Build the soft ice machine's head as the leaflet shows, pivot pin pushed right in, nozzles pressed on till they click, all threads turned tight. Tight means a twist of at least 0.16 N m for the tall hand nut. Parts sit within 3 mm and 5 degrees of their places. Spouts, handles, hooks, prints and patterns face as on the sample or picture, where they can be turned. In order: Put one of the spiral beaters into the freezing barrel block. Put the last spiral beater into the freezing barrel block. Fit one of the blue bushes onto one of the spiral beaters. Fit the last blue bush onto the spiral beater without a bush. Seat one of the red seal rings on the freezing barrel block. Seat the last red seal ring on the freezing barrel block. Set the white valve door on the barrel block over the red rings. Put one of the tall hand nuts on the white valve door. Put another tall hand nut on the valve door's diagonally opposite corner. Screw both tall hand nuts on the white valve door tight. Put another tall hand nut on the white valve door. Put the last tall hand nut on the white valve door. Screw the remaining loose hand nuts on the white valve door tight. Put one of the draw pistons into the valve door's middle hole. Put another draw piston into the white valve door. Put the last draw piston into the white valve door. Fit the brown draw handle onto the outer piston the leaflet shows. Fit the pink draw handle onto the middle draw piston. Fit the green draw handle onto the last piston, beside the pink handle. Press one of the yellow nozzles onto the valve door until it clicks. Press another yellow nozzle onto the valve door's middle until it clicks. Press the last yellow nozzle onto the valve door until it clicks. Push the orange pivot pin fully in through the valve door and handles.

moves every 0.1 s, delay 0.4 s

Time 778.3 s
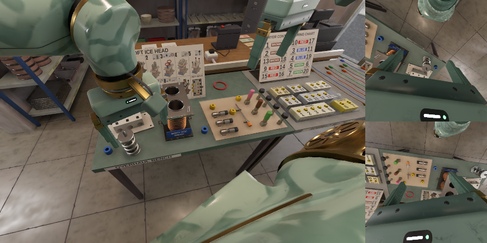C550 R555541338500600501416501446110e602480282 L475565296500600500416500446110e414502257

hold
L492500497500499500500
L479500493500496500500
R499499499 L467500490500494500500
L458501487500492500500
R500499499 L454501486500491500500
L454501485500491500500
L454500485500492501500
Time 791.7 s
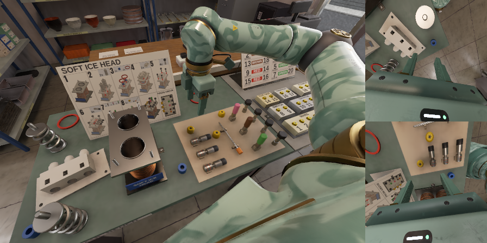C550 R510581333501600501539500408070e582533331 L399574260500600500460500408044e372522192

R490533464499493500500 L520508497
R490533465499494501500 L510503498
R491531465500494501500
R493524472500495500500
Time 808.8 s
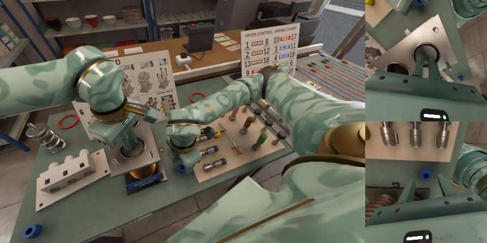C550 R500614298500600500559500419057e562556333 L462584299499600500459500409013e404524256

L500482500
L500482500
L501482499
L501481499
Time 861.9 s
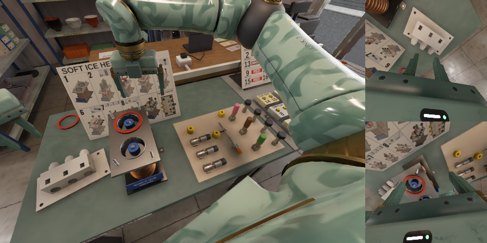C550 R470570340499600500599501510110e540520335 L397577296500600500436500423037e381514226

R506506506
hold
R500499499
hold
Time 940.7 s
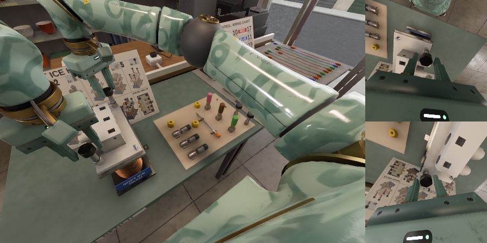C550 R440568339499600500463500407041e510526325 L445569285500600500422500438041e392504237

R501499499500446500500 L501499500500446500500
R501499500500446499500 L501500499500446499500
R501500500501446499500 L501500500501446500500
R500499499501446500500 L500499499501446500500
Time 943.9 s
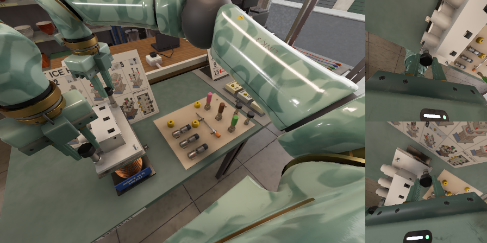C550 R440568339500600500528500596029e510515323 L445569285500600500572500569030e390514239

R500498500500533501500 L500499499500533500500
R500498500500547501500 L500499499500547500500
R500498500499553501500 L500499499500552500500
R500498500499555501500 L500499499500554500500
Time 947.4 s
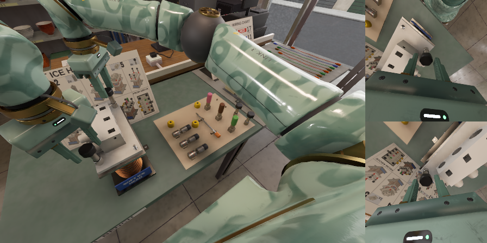C550 R440568339499600500509500400040e510523324 L445569286500600500458500409041e392505237

R501499499500446499500 L501499500501446501500
R501499500500446499500 L501500500501445501500
R500499500501446500500 L500500499500445500500
R500500499500446500500 L500499499500447499500
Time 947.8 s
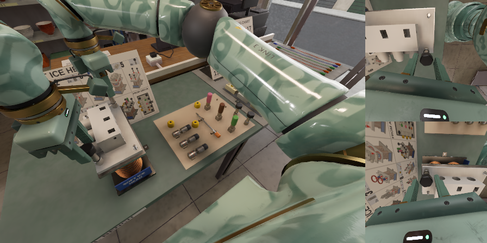C550 R440568339499600500580501440040e511520324 L445569285500600500539500408041e391507238

R500500499500446500500 L500499499500446500500
R500499500500446500500 L500500499500446500500
R501499500500446500500 L501500500501446500500
R501499499500446500500 L501500500500446500500
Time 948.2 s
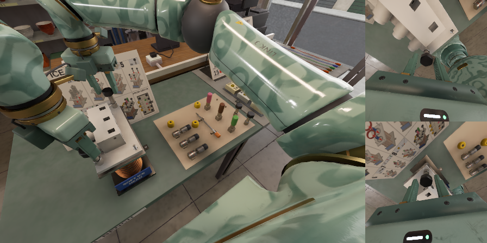C550 R440568339500600500598500519040e510518324 L445569285500600500595500468041e391509238

R500499499501446500500 L500499500500446500500
R500499499501445500500 L500499499500446500500
R500499499500445500500 L500500499500445500500
R500499500500446500500 L501500499500445500500
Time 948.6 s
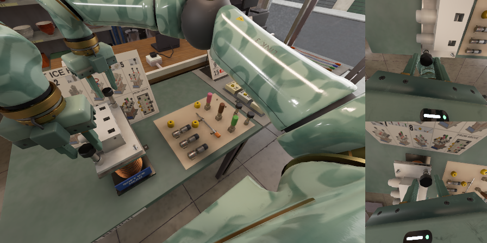C550 R440568339500600500552500585040e510516323 L445569286500600500587500549041e390512239

R501500500500447500500 L501499500500446500500
R501500499500446500500 L500499500500446500500
R500499500500450500480 L500500499500451500479
R500499500500472500500 L500500499500472500500
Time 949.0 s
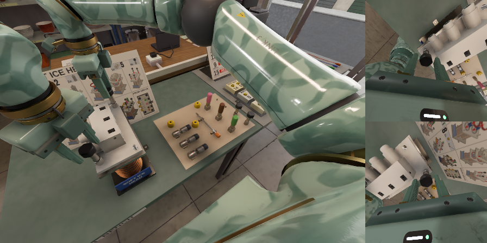C550 R440568339499600500471499596040e510514322 L445569286500600500522500598041e389516240

R500499499500498500500e501503501 L500500500500498500500
R500499499500525500500 L500500500500525500500
R500499499500545500500 L500500500500546500500
R500499499500553500500 L500500500500554500500
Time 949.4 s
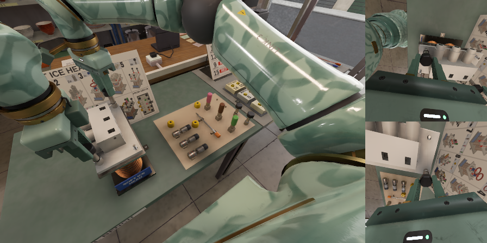C550 R440568339499600500413499549029e510513322 L445569285500600500448500585029e389520241

R500499499500555500500 L500500500500555500500
R500499499500555500500 L501499500500555500500
R500499500500554501500 L501499500500554500500
R500499500500554501500 L500499499500554500500
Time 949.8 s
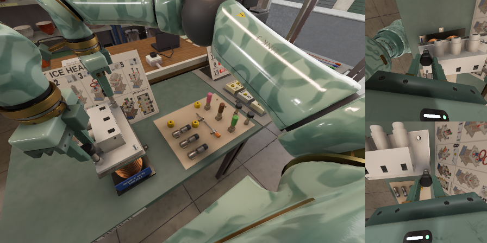C550 R440568339499600500453499588029e510514323 L445569285500600500503500600029e389517240

R500499500500554501500 L500499499500554500500
R500499500500554501500 L500499499500554500500
R500498500500554501500e502508503 L500499499500554500500
R500498500500555501500 L500499499500554500500
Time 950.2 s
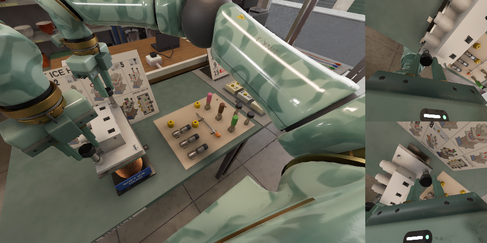C550 R440568339500600500524500597029e510515323 L445569286500600500569500572029e390514239

R500498500500554501500 L500499499500554501500
R500498500500554501500 L499499499500554501500
R500498500500554501500 L499499499500554500500
R500498500500554501500 L499499499500554501500
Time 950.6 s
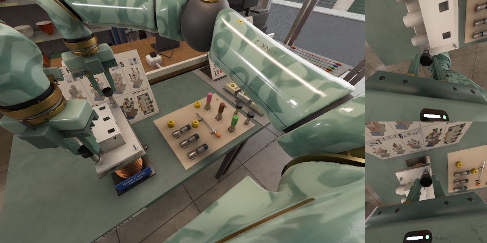C550 R440568338500600500588500547029e510517323 L445569285500600500600500497029e391510239

R500498500500554502500 L499499499500554501500
R500498500500554502500 L499499499500554500500
R500498500500554501500 L499499500500554501500
R500498500500554500500 L499499500500554501500
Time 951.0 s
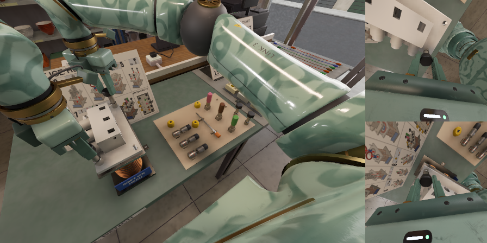C550 R440568338501600500594499466029e510519323 L446569285500600500565500424029e391508238

R500498500500554501500 L499499500500554500500
R500498500500555501500 L499499500500555500500
R500497500500550500500 L499499500500550501500
R500497499500531500500 L499499501500531501500
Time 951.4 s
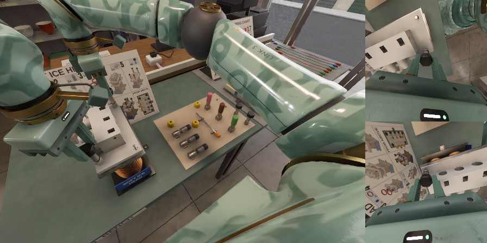C550 R440568339500600500528500404029e510522324 L446569285500600500477500403029e392505238

R500497499500511500500 L499499501500511500500
hold
hold
L500500500500500500500
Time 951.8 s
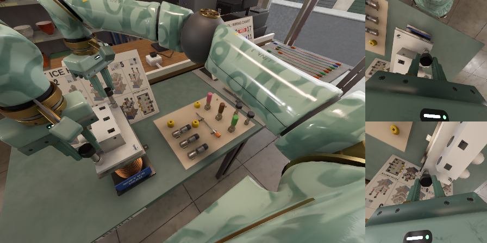C550 R440568339500600500464500407029e510523324 L446569285500600500422500437029e393504237

hold
hold
hold
L500499499500500500500
hold
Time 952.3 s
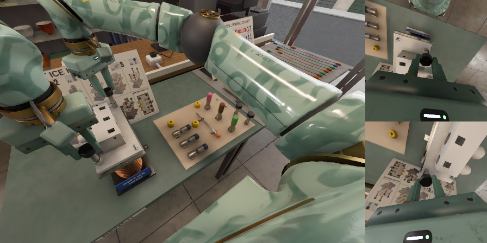C550 R440568339500600500459500409029e510524324 L446569285500600500419500441029e392503237

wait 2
R501497500500499500511 L500499500500499500511
R501497500500497500500 L500499500500496500500
R501499499500492500500 L499499500500490500500
R500501499500474500500 L500500500500473501500
R500500500500455500500 L500500500500455501500
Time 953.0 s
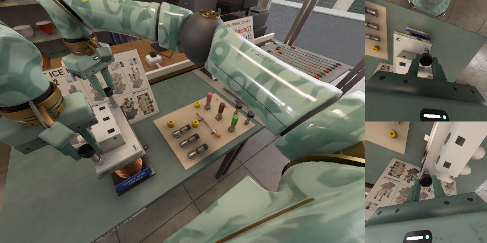C550 R440568339500600500460500408030e510524324 L446569285500600500419500442029e392503237

R501499500501447500500 L500499500501447500500
R501500499501446500500 L500499499501446500500
R500500499500446499500 L501499499500446500500
R500499500500446499500 L501499500500446500500
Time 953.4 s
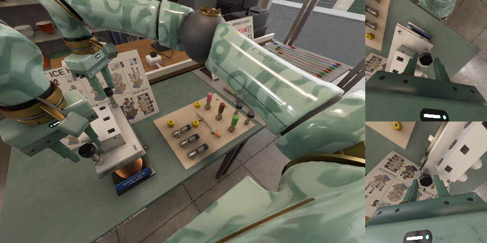C550 R440567339499600500489500401040e510523324 L445569285499600500441499420040e393504237

R501499500500446500500 L500500500501446500500
R501499499501446500500 L500500499501446500500
R500499499501446500500 L501499499500446500500
R500499499500446500500 L501499499500446500500
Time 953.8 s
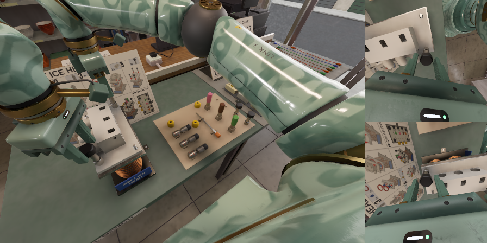C550 R440567339500600500566500425040e510520324 L445569285500600500520500402040e392506238

R501500500500446500500 L500500500501445500500
R501500500500445500500 L500499500501445500500
R500499499500446500500 L501499499500446500500
R500499499500446500500 L500500499500446500500
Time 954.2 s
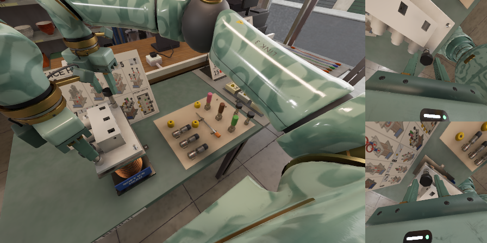C550 R440567339500600500600500508040e511517323 L445569285500600500591500458040e391509238

R500499500501446500500 L500500500500447500500
R500499500501446500500 L500499500500446500500
R500499499500446500500 L501499499500445500500
R501500499500446500500 L501500499500446500500
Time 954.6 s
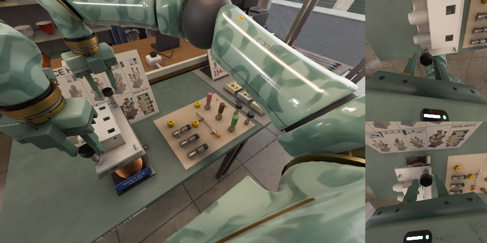C550 R440567339499600500568500573040e511515323 L445569285500600500595500530040e390511239

R501500500500446500500 L500500500501446500500
R500499500500446500500 L500500500500446500500
R500499499501446500500 L500499499500446500500
R500499499501450500480 L500499499500450500480
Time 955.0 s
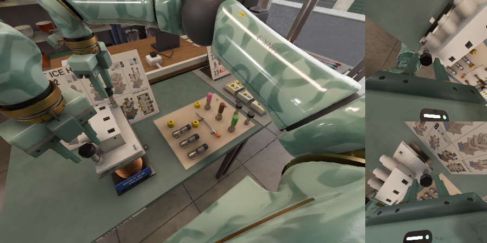C550 R440567339499600500481500598040e511513322 L445569285500600500532500595040e390515240

R501499500500471500500 L501500499500471500500
R501500500500498500500 L501500500500498500500
R501500500499526500500 L500500501500526500500
R501500500499546500500e499506502 L500500500500546500500
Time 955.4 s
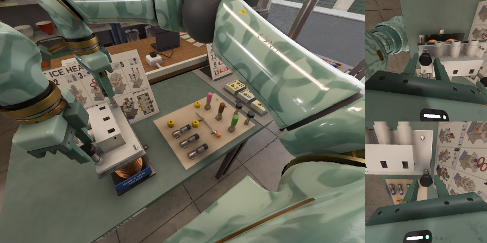C550 R440567339499600501416499554038e511512322 L445569285500600500454500589038e389519241

R500500499500553500500 L501500500500554500500
R501500499499554500500 L501500500500554500500
R501500500499554500500 L501500500500554500500
R501499500499554500500 L501500500500555500500
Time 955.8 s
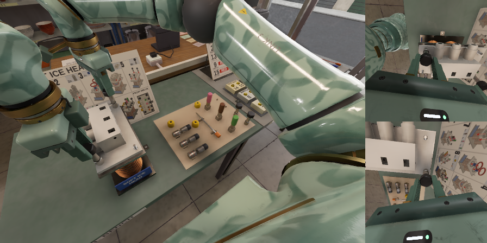C550 R440567339499600500436499577029e511513323 L445569285500600500482500598029e389518240

R501499500499554500500 L501500499500555500500
R500499500499555500500 L500500499500554500500
R500499500499555501500 L500500499500554500500
R500499500500554501500 L500499499500554500500
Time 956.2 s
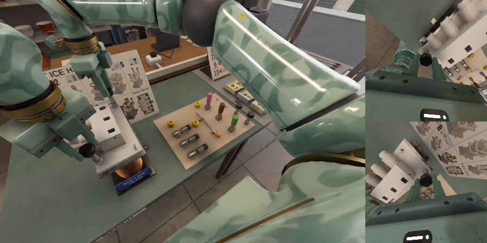C550 R440567339499600501503499600029e511514323 L445569286500600500552500585029e390514240

R501499500500554501500 L500499499500554500500
R501499500500554501500 L500499499500554500500
R500499500500555501500e502509503 L500499499500555500500
R500499500500555501500 L499499499500555500500
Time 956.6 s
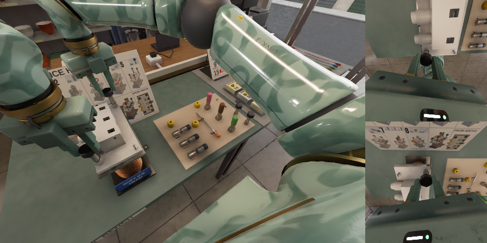C550 R440567339500600501577500564029e510515323 L445569286500600500598500518029e390511239

R500499500500555502500 L499499499500554500500
R500499500500554502500 L499499499500554500500
R500499500500554501500 L499499499500554500500
R500499500500554501500 L499499499500555500500
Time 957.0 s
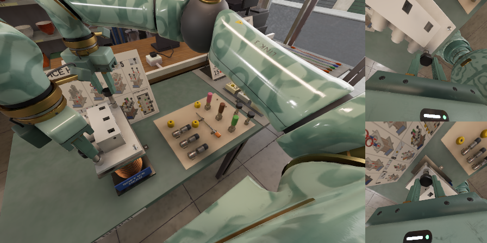C550 R440567338500600500599500486029e510517323 L446569285500600500579500439029e391508238

R500498500500554501500 L499499500500555501500
R500498500500554501500 L499499500500554501500
R500498500500554501500 L499499500500554501500
R500498500500551501500 L499499500500551501500
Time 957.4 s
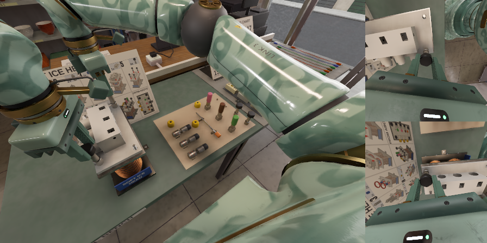C550 R440567338500600500547500412029e510520324 L446569285500600500497500400029e392505237

R500498499500532500500 L499499501500531501500
R500498499500511500500 L499499501500510501500
hold
hold
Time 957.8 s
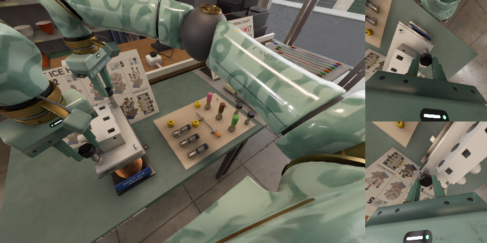C550 R440567339500600500469500405029e510522324 L446569285500600500425500433029e393503237

hold
hold
L500500500500500500500
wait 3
L500500499500500500500
hold
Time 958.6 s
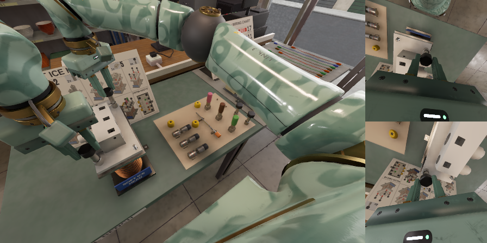C550 R440567338500600500460500408029e510523324 L446569285500600500419500441029e393503237

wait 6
R500498500500497500511 L500499500500497500511
R500498500500491500500 L499499501500490501500
R500498499500473500500 L499499501501473501500
R501500499500455500500 L500499500501455500500
R501500499500447500500 L500499499500447500500
R501500500501446500500 L501500499500446500500
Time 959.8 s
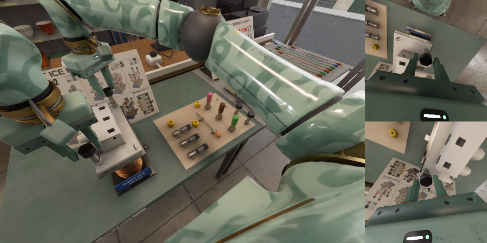C550 R440567339500600500463500407040e510523324 L446569285500600500422500438040e393503237

R500500500501446500500 L501500500501445500500
R500499499500446500500 L500499500501445500500
R500499499500446500500 L500499499500446499500
R501499500501446499500 L501500499500447499500
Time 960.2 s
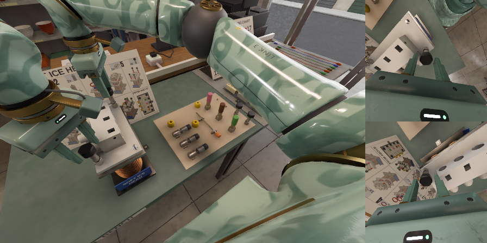C550 R440567338499600500530500404040e510520324 L445569285500600500478500402040e392504237

R501500500501446500500 L500500500500446500500
R501500499500446500500 L500499500500446501500
R500499500500446500500 L501499499500446500500
R500499500500446500500 L501500499501445500500
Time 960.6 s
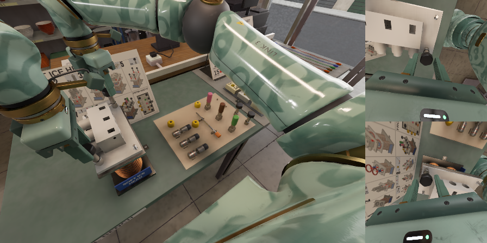C550 R440567338500600500595501468040e511517323 L445569285500600500566500425040e391507238

R500499499501446500500 L500500500501445500500
R500499499501445500500 L500499499500446500500
R501499499500446500500 L500499499500447500500
R501500500500446500500 L500500500500446500500
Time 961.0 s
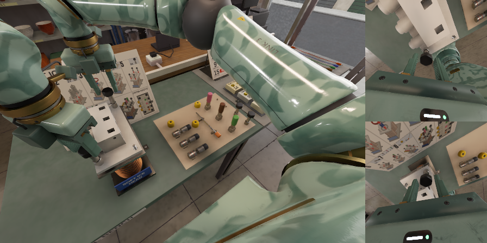C550 R440567339499600500588501548040e511515323 L445569285500600500600500499040e391510238

R500500500500446500500 L500500500500445500500
R500499500501446500500 L501499499500445500500
R500499499501446500500 L501499499500446500500
R501499499500445499500 L501500499500446500500
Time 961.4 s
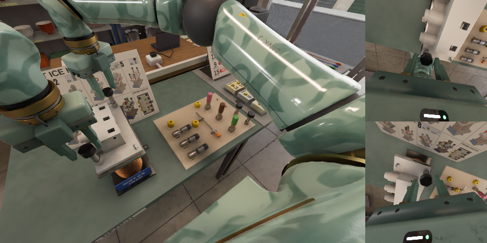C550 R440567338499600500523500597040e511514323 L445569285500600500568500573040e390513239

R501500500500446499500 L500500500500446500500
R500500500500450500480 L500500500500450500480
R500499499500471500500 L501500499500472500500
R500499499500498500500 L501499499500498500500
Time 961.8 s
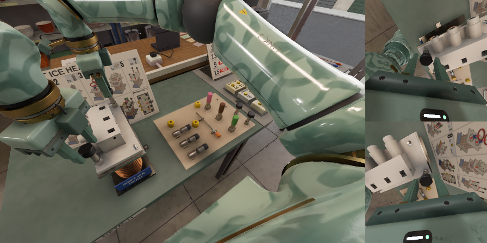C550 R440567338499600500452499588040e511513322 L445568285500600500501500600040e389516240

R500499499500525500500 L500499500500525500500
R500499499500546500500e501506502 L500499500500546500500
R500499499500554501500 L500499500500553500500
R500499499500554501500 L500499500500554500500
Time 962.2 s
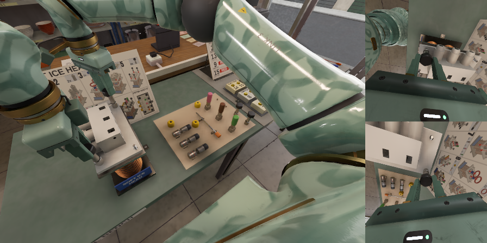C550 R440567339500600500413500549030e510512322 L445569285500600500449500586030e389519241

R500499499500554501500 L500499500500555500500
R500499499500555501500 L500499500500555500500
R500498500500555501500 L500499499500554500500
R500498500500555501500 L500499499500555500500
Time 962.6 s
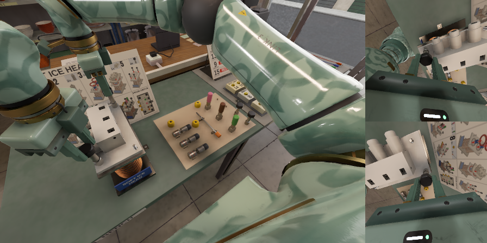C550 R440567338500600500463500593030e511513322 L445568285500600500513500599030e389516240

R500498500500554501500 L500499499500555500500
R500498500500554501500 L500499499500554500500
R500498500500554501500 L500499499500554500500
R500498500500555501500 L500499499500555500500
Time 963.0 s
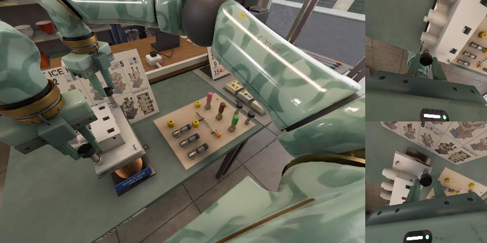C550 R440567338500600500544500590030e511514322 L445568285500600500582500557030e390512239

R500498500500555501500 L500499499500554500500
R500498500500555501500 L499499499500554500500
R500498500500554501500 L499499499500554500500
R500498500500552501500 L499499500500552500500
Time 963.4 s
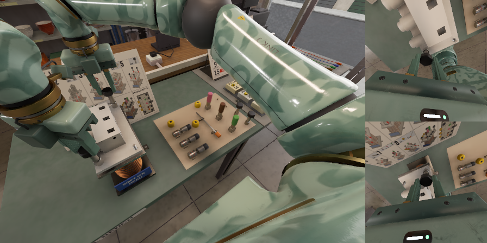C550 R440567338500600500596500528030e511515323 L446568285500600500597500476030e391509238

R500500499500480499500 L500500499500479500500
hold
L501500500
hold
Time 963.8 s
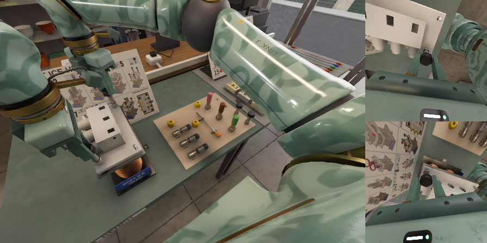C550 R440567338500600501586501450030e510517323 L445568285500600500550500414030e391507238

hold
R500500499500507500500 L501500500500508500500
R500500499500515500500 L501500500500515500500
R500500499500517500500 L501500500500517500500
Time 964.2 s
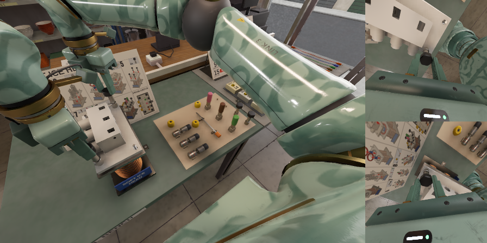C550 R440567338500600501597501474030e511516323 L446568285500600500572499430030e391507238

R500500499500516500500 L501500500500516500500
R500500499500510500500 L501500500500511500500
hold
R500500499500501500500
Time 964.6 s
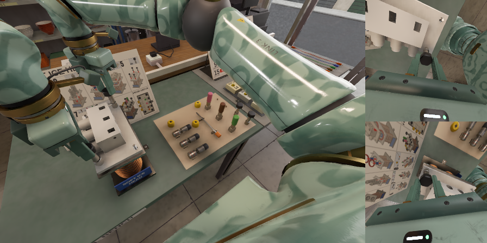C550 R440567338500600501592501461030e511516323 L446568285500600500562499421030e391507238

hold
R500500499500502500500
R500500499500507500500
R500500499500513500500
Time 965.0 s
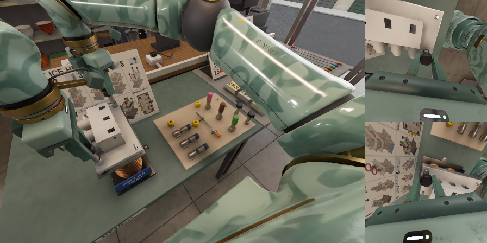C550 R440567338500600501587501450030e511517323 L446568285500600500552499414030e392506238

R500500499500517500500
R500500499500516500500
R500500500500511500500
hold
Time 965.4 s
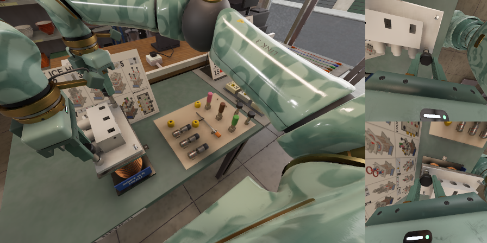C550 R440567338500600501583501444030e511517323 L446568285500600500551499414030e392506238

hold
L501500500500503500500
L501500500500509500500
L501500500500526500500
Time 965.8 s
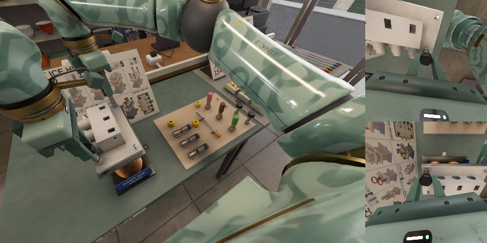C550 R440567338500600501571500430029e510517323 L446568285500600500551500414030e392506238

L501500500500540500500
R501500500500500500500 L501500500500500500500
hold
hold
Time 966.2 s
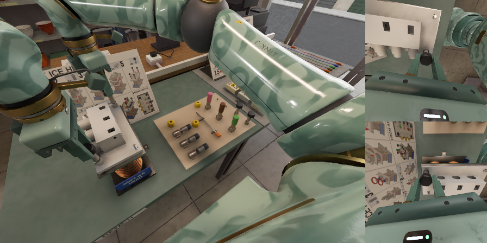C550 R440567338500600501571500430029e510517323 L446568285500600500534500406030e392506238

hold
hold
L500500500500501500500
L500500500500505500500
